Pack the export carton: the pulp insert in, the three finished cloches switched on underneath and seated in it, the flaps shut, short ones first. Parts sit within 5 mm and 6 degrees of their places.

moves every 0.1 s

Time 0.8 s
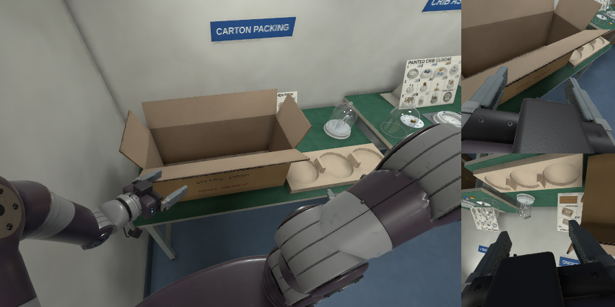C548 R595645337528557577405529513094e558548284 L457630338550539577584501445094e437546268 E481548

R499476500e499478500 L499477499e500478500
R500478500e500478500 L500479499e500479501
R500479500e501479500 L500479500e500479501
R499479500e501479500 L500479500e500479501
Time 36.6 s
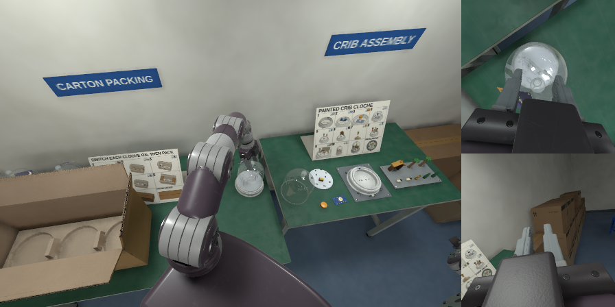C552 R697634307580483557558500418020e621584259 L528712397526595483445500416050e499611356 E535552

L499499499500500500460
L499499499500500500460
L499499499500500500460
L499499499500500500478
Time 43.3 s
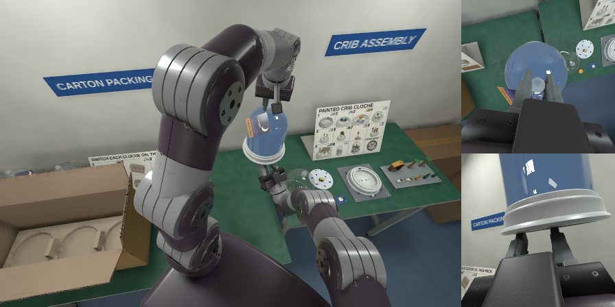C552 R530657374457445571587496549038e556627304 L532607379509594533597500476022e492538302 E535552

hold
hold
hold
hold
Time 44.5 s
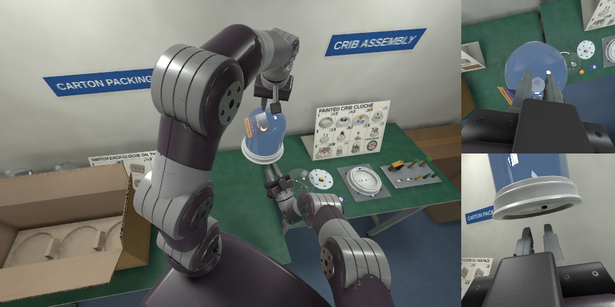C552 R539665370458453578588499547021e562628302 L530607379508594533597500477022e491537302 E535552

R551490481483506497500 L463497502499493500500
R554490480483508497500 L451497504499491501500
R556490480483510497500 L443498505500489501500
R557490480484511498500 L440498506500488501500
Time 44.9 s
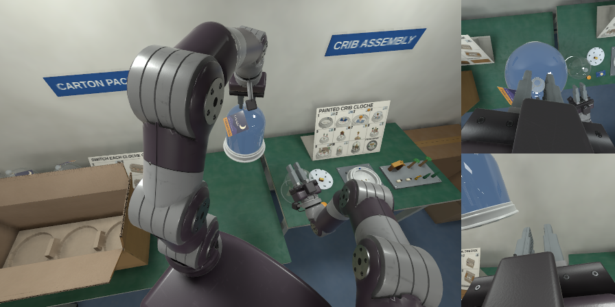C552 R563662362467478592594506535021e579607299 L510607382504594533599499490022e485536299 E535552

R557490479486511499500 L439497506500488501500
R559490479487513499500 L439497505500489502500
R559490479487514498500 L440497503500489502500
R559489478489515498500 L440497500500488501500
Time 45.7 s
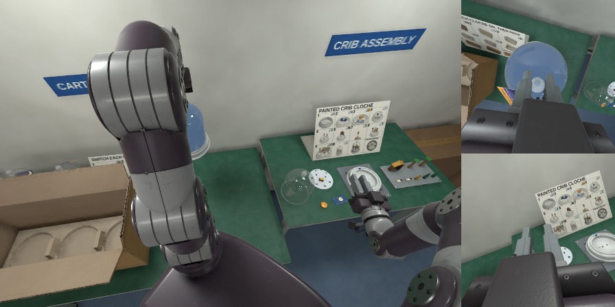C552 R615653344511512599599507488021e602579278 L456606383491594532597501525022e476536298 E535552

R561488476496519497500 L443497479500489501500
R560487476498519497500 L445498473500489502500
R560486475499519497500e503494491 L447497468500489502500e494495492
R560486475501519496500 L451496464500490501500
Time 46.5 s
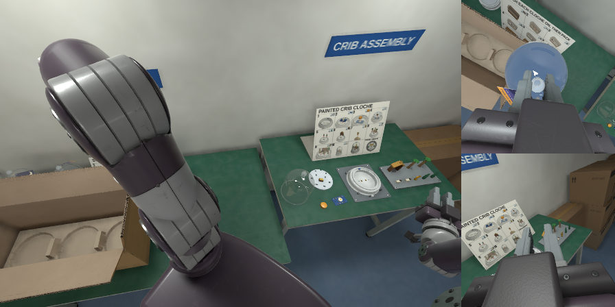C552 R668643323561506579579499439021e613576265 L413606354482594529586501551022e471535290 E535552

R558484474507517492500 L461497452499492501500
R554485475509516492500 L461498452500492501500
R550485476509514492500 L461499452500492501500
R540488480507510493500 L463507457499493501500
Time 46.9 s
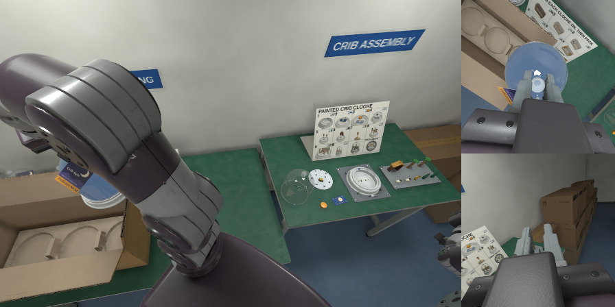C552 R692637313577489563563498423021e619583261 L395606333478594527579501561022e468535288 E535552

R526491486505507495500 L466519465499495501500
R514494492503504497500 L470533476499498499500
R504497497502502499500 L475545487499501498500
L478553494499502499500
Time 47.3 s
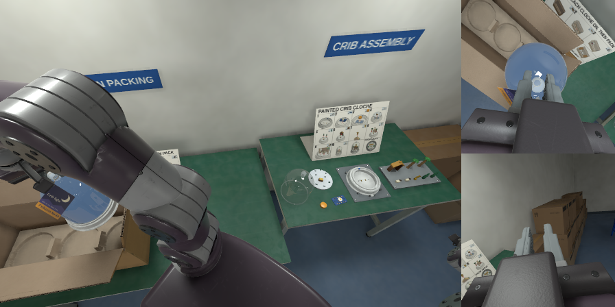C552 R699635309580482558558500419021e621587261 L382620322478594525577501563022e456539290 E535552

L481556497499503499500
L484556497499503498500
L487556497500502498500
L492557498500501499500
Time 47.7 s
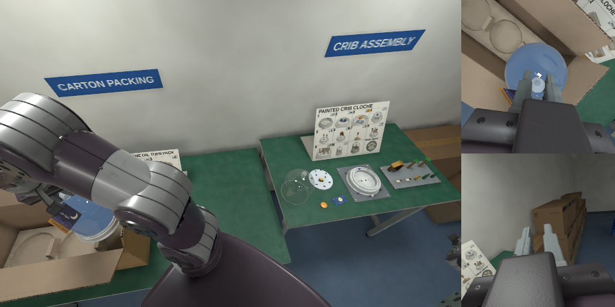C552 R699635309580482557558500419021e622587261 L375646321481595524580500560022e439549293 E535552

L497558498
L500558499
L502557499
L502554499
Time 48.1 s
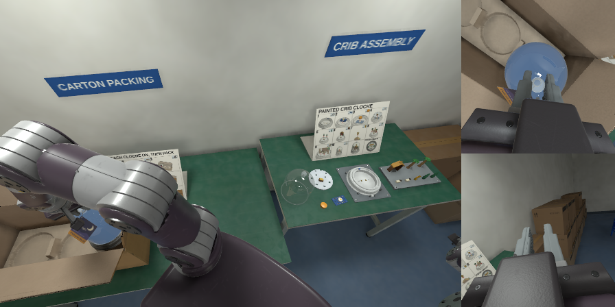C552 R699635309580482557558500419021e622587261 L374672321481595524580501560022e427564296 E535552

L502551499
L502540499
L502526499
L501513499
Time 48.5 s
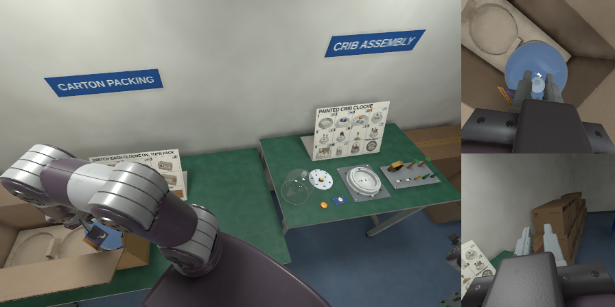C552 R699635309580482557558500419021e622587261 L374691321481595524580500560022e421578297 E535552

hold
hold
hold
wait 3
R501500499 L501499501
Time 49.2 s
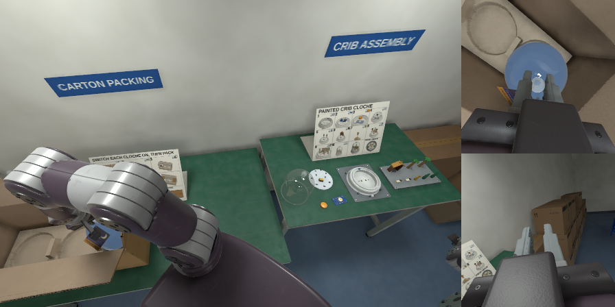C552 R699635309580482557558500419021e622587261 L374692321481595524580500560022e421579297 E535552

hold
hold
hold
L500503499
L499510500500501500500
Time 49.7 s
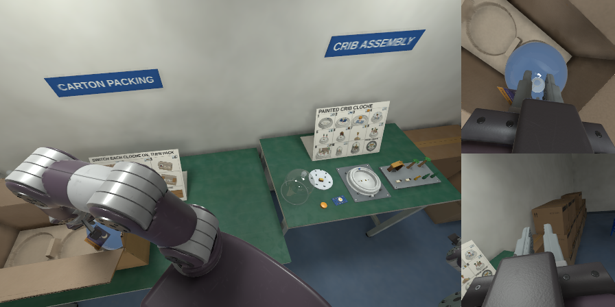C552 R699635309580482557558500419021e622587261 L374693321481595524580500560022e420580298 E535552

L499517500
R500500500 L500521500
L501521500
R501500499 L501519499
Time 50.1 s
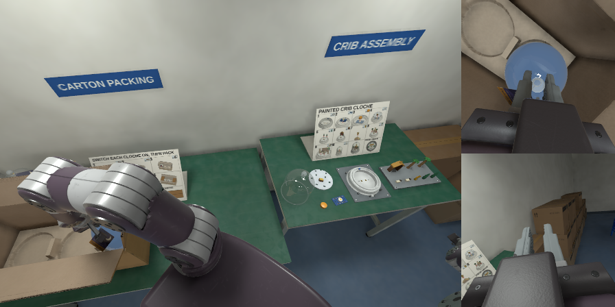C552 R699635310580482557558500419021e622587261 L373703322482595524581500559022e419588299 E535552

L501514499
L501509499
L501505499
L501502499
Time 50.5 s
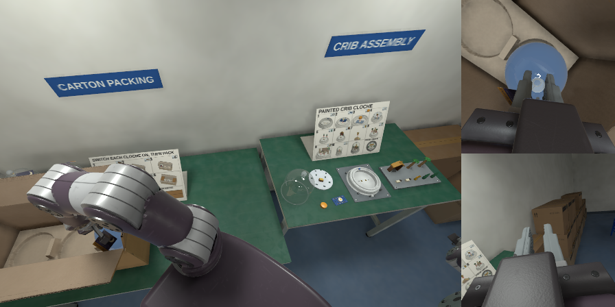C552 R699635309580482557558500419021e622587261 L373708322482595525581500559022e418594299 E535552

L501500499
hold
hold
hold
L500500499500500500522
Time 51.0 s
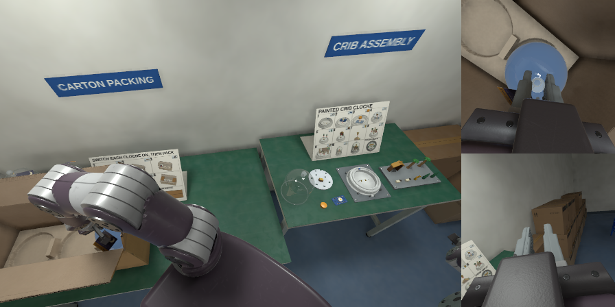C552 R699635309580482557558500419021e622587261 L373709322481595524581501559022e418594299 E535552

hold
hold
L500500500
L501496499500500500506
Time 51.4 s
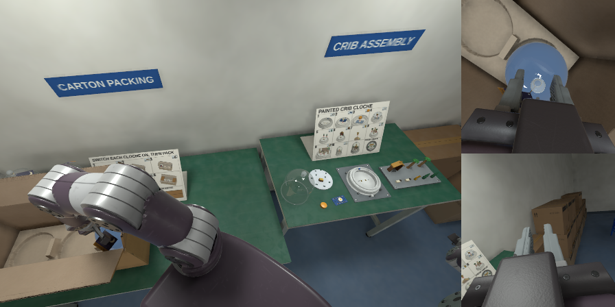C552 R699635309580482557558500419021e622587261 L373709322481595524581501559044e418594299 E535552

L502490497
L503480495
L504466495
L504455495
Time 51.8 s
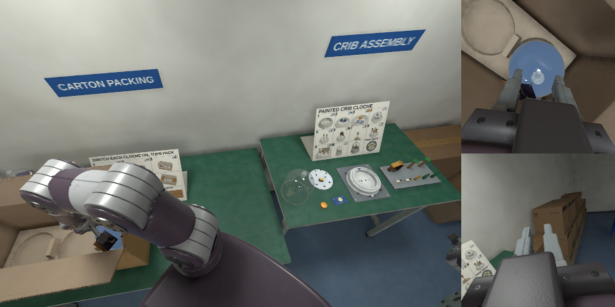C552 R699635309580482557558500419021e622587261 L374700320481595524581501559050e420586297 E535552

L503447496
L503444500
L505444506
L510447515500499499500
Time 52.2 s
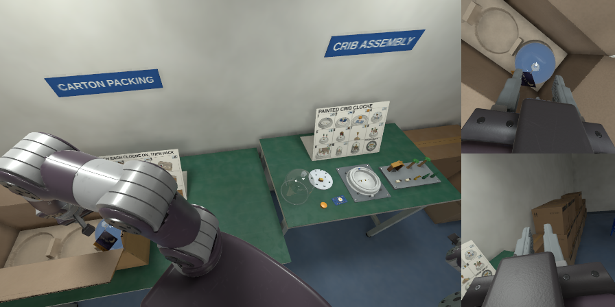C552 R699635310580482557558500419021e622587261 L376676321480595524580501559050e428566296 E535552

L517453525500498499500
L522462534501498500500
L525471541501497500500
L527477544501497499500
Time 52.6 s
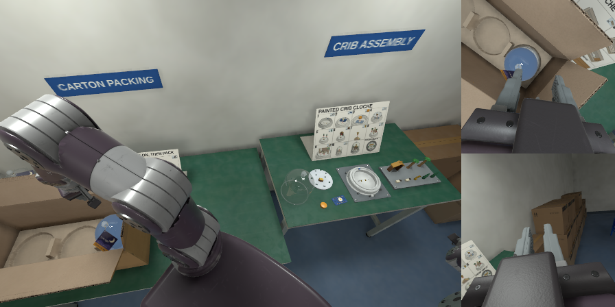C552 R699635309580482557558500419021e621587261 L385659335479595524578501563050e439553302 E535552

L529482546501497499500
L532487546501497500500
L535493545501497500500
L537500543501497500500
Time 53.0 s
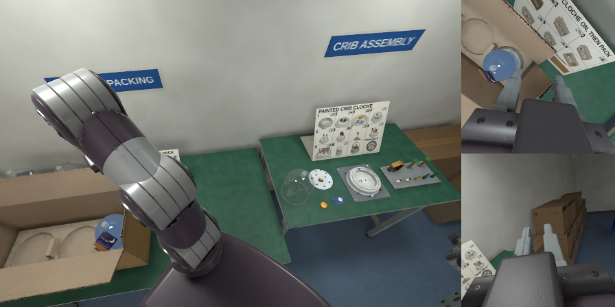C552 R699635309580482557558500419021e622587261 L399653355477595523575501567050e448549310 E535552

L540508540501497500500
L541514537502497500500
L541520534502497500500
L542525530502497499500
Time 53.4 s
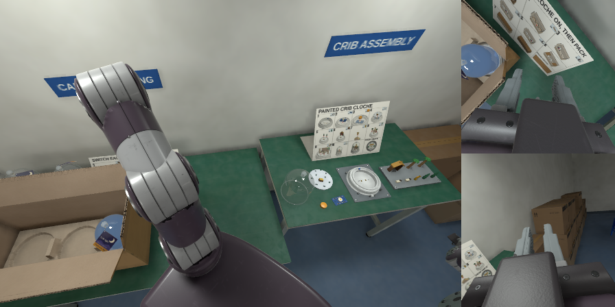C552 R699635309580482557558500419021e621587261 L416659372475594523571502571050e455553320 E535552

L543529526502497499500
L542532524502497500500
L542532523501498500500
L540531522501498500500
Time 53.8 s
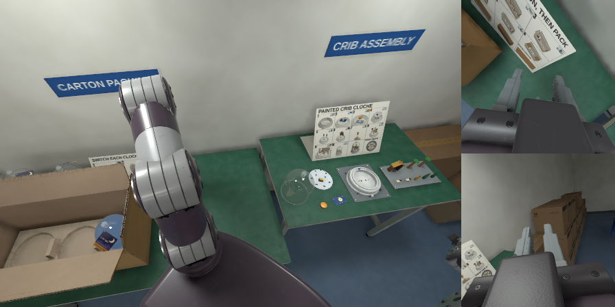C552 R699635309580482557558500419021e621587261 L434673383474594523567501574050e463564330 E535552

L536529520502498500500
L528523515
L518514509501499499500
L510507504
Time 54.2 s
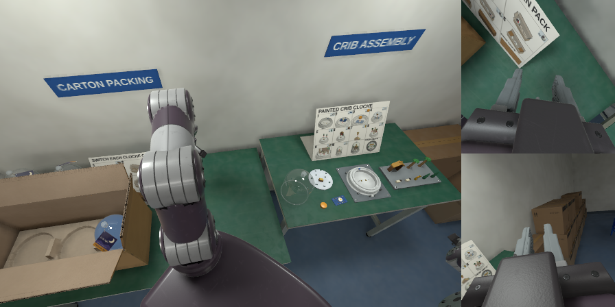C552 R699635309580482557558500419021e621587260 L447683390473593523565501576050e470574335 E535552

hold
hold
hold
L500500500
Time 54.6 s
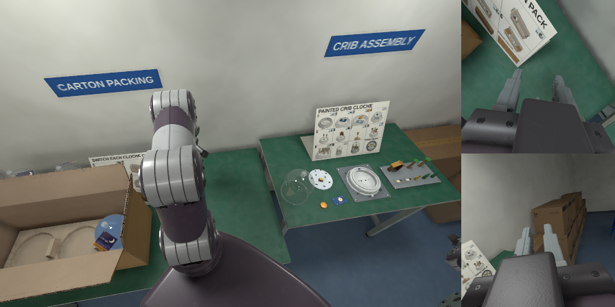C552 R699635309580482557558500419021e621587260 L448683391473593523565500576050e470574336 E535552

hold
hold
B500501500
B498505501
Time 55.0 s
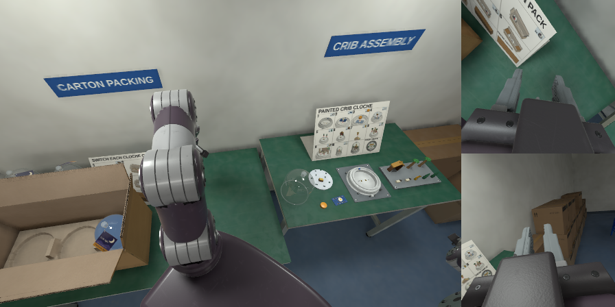C552 R699635309580482557558500419021e621587260 L448684391473593523565500576050e470574336 E535552

B495511503
B492517504
B490523505
B488529507
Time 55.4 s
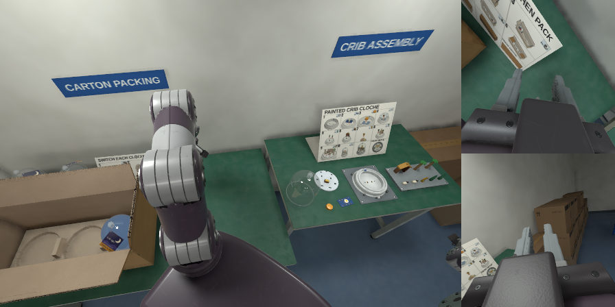C552 R698635309580482557558500419021e620587261 L447683391473593523565500576050e469574336 E535552

B486534508
B483538509
B481543510
B479547511
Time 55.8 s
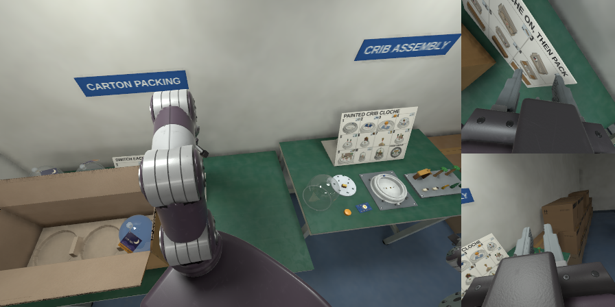C552 R699635309580482557558500419021e620587260 L447683391473593523565500576050e469574336 E535552

B478551512
B476555513
B475557514
B474559514
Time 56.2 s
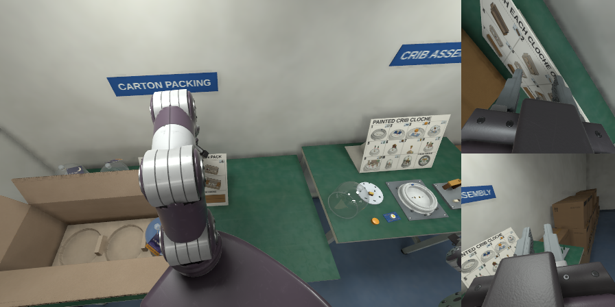C552 R699635309580482557558500419021e621587260 L448684391473593523565500576050e470574336 E535552

B472562515
B472564515
B472565515
B471566515
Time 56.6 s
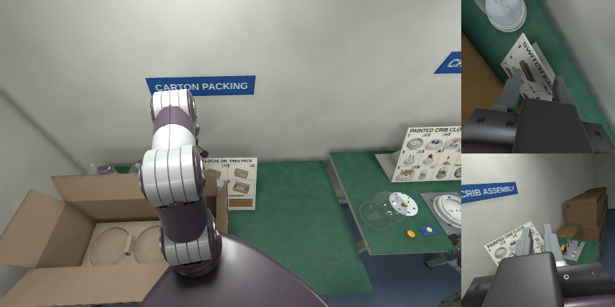C552 R699635309580482557558500419021e621587260 L448684391473593523565500576050e470574336 E535552

B471565516
B472564516
B472564515
B472562514
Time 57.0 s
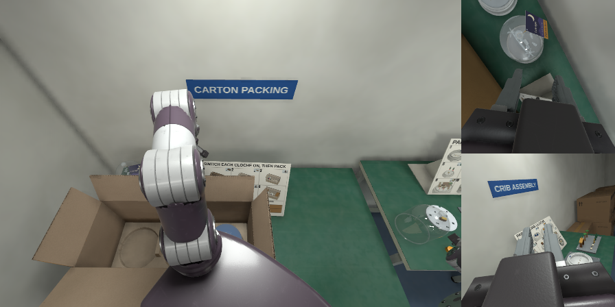C552 R699635309580482557558500419021e622587260 L448684391473593523565500576050e471574336 E535552

B473561514
B475558514
B476555513
B477551512
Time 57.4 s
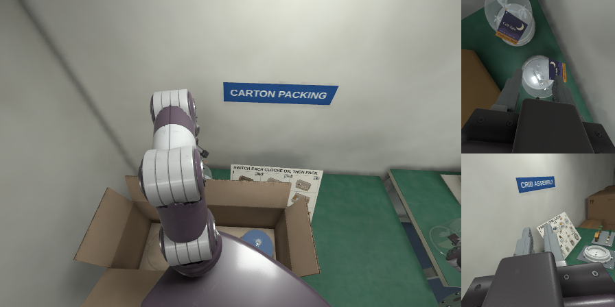C552 R699635309580482557558500419021e622587260 L448684391473594523565500576050e471574336 E535552

B479547511
B481543510
B483538509
B486534508
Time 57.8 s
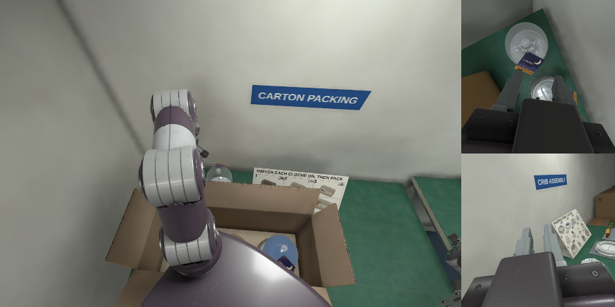C552 R699635309580482557558500419021e622587260 L448684391473594523565500576050e471574336 E535552

B488528507
B490523506
B493518504
B495512502
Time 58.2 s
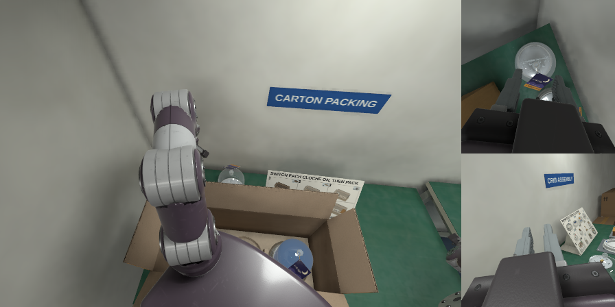C552 R700635309580482557558500419021e622587260 L448684391473594523565500576050e471574336 E535552

B497506501
hold
L501498498
hold
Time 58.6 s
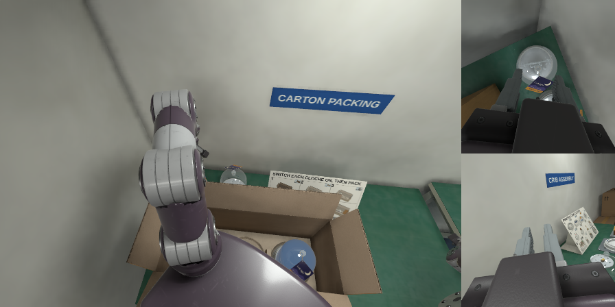C552 R699635309580482557558500419021e621587260 L448684391473593523565500576050e470574336 E535552

hold
hold
L500504499
L503510498
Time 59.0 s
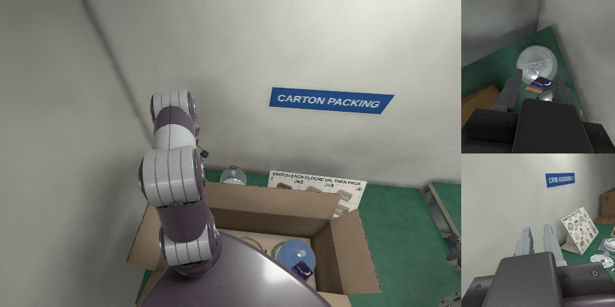C552 R699635309580482557558500419021e621587260 L448684391473593523565500576050e470575336 E535552

L506519497
L507524497
L506520497
L503513497
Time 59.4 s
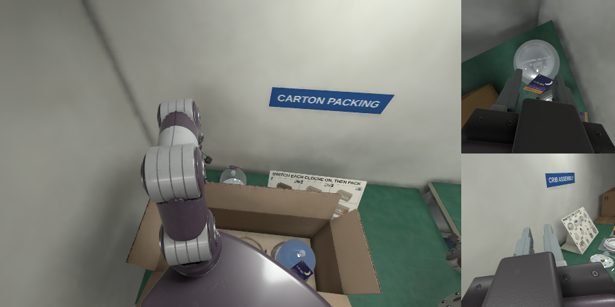C552 R699635309580482557558500419021e621587260 L451694390473593523565500576050e471582337 E535552

L501506498
hold
hold
hold
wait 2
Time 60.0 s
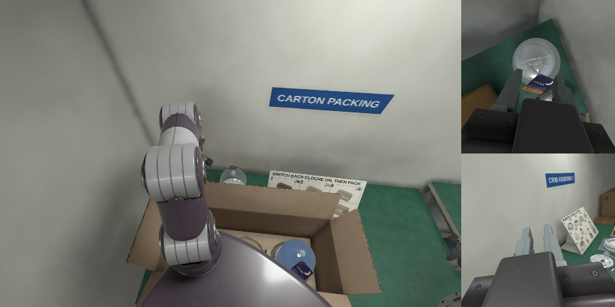C552 R699635309580482557558500419021e621587260 L451695390473593523565500576050e472584338 E535552

L499499499
hold
L499499499
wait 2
L498505500
L496513502
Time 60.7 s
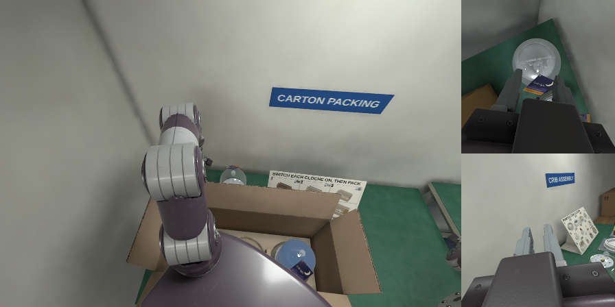C552 R699635309580482557558500419021e621587260 L450697390473593523565500576050e471585338 E535552

L494521504
L492526506
L492526506
L493522505
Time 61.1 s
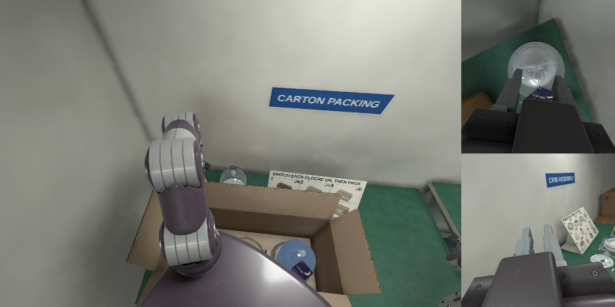C552 R699635309580482557558500419021e621587260 L447708393473594523565500576050e469595342 E535552

L495517503
L496512502
L498506500
hold
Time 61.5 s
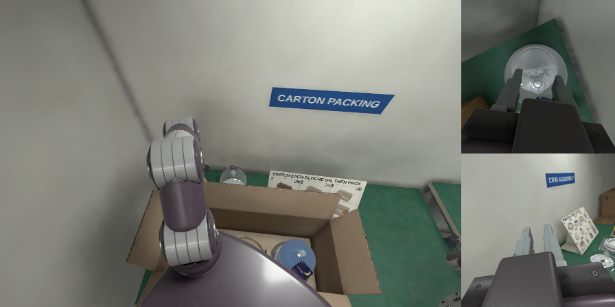C552 R699635309580482557558500419021e621587260 L446713394473594523565500576050e468601343 E535552

hold
L499499500500500500460
L499499500500500500460
L500499499500500500462
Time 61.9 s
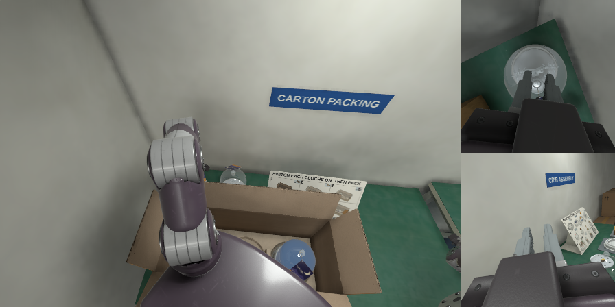C552 R699635309580482557558500419021e621587260 L446713394473593523565500576022e468601343 E535552

hold
hold
hold
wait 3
L500498498
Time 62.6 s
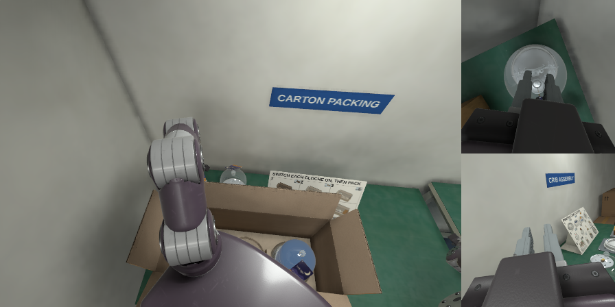C552 R699635309580482557558500419021e621587260 L446713394473593523565500576022e468601343 E535552

hold
hold
L500492499
L500484499
